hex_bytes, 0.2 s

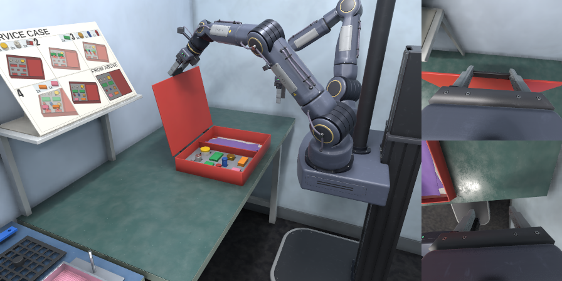R 336 466 1485, 0 100 0, 43 0 90, 78. L -153 281 1327, -62 72 30, 43 0 90, 80. Base. Camera 657, -1 42 91, 100 3 0

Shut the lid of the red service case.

80080080080080080049575880171B7FF7C88014AA800800800
